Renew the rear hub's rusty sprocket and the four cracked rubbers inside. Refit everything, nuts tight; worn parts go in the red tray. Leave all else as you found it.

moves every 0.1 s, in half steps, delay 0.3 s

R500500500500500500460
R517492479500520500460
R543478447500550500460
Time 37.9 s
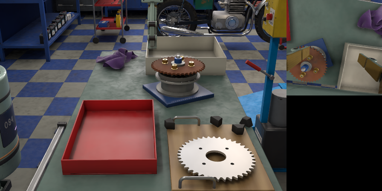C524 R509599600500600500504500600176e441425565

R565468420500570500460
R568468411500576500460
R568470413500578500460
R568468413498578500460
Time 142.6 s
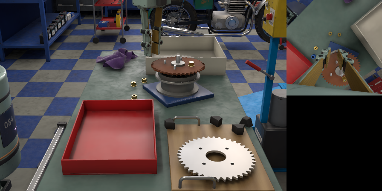C524 R510599579500600501581500558027e442422553

R595494460497598496500
R595496458499596496500
R578498466499580496500
R544500481499544496500
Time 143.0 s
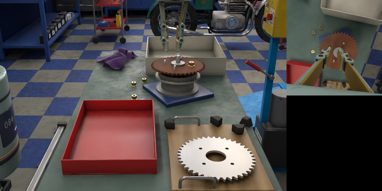C524 R531594570499600500599501485027e452428547

hold
hold
hold
R500520500498498498497
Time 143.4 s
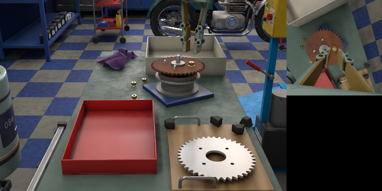C524 R543593565499600501582502443027e457431544

R500538500
R500548502500498500500
R500538502
R498528500
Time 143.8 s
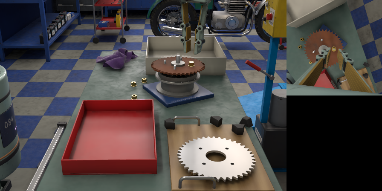C524 R543594565500600500583500444027e457431545

R500522500
hold
R500504500
hold
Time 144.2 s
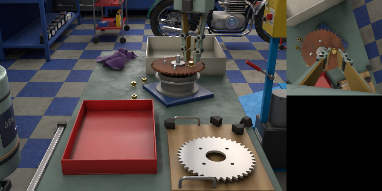C524 R543603565500600500583500444024e462435546

R500500500500500500485
hold
hold
hold
hold
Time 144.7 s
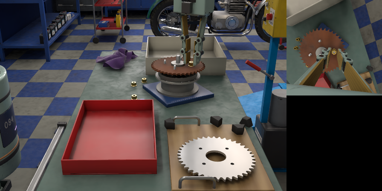C524 R543604565500600500583500444024e462436546

hold
R500500500500500500493
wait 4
R500500500500466500500
R500500500500432500500
R500500500500414500500
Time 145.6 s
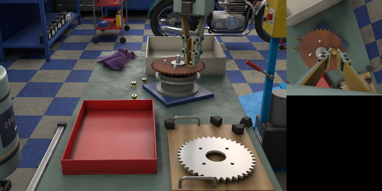C524 R543604565500600500583500444016e462436546

R500500500500414500500
R500500500500416500500
R500500500500416500500
R500500500500416500500
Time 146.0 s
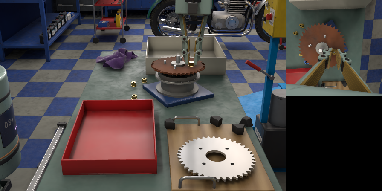C524 R543604565500600500599500487016e462436546

R500500500500414500500
R500500500498414500500
R500500500498414500500
R500500500500416500500
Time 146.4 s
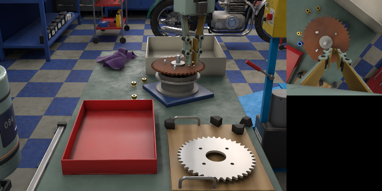C524 R543604565500600500589500546016e462436546

R500500500500416500500
R500500500500416500500
R498500500500414500500
R500500500500414500500
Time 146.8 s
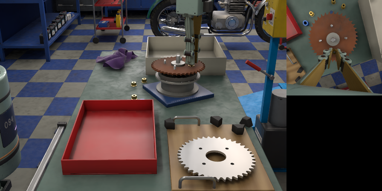C524 R544604565500600500547500588016e462436546

R498500500500416500500
R500500498500414500500
R500500498498414500500
R500500500498414500500
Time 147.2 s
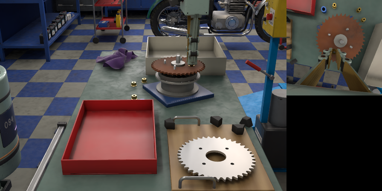C524 R544604565500600500480500598016e462436546

R500500500498416500500
R500500500500416500500
R500500500500414500500
R500500498500414500500
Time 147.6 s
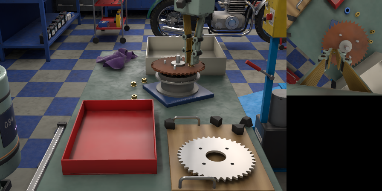C524 R543604565500600500428500569016e462436546

R500500498500416500500
R500500498500416500500
R500500500500414500500
R500500500500414500500
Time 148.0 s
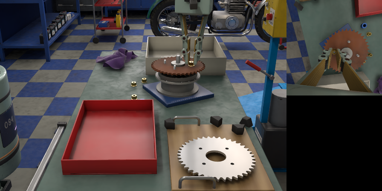C524 R543604565500600500401500515016e462436546

R500500500500416500500
R500500500500416500500
R500500500500416500500
R500500500500414500500
